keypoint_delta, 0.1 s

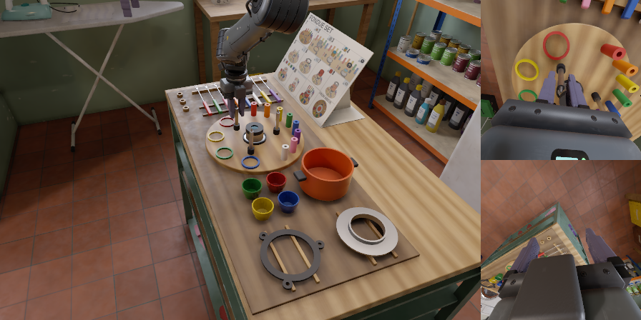R -403 418 1340, 0 100 0, 4 0 100, 94. L -11 640 983, 1 100 -1, 94 0 34, 24. Base. Camera 735, 0 65 76, 100 0 0

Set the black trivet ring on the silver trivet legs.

R500500500 L500473500499500499499499499 B500500500
